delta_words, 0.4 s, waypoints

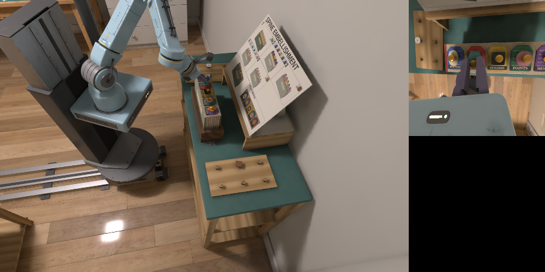R 21 662 727, 61 76 22, 35 0 -94, 13. Base. Camera 1670, 3 83 55, 100 -4 0

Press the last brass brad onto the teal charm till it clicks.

R right 10 down 10 away 4 ccw 1 close 13 B500500500
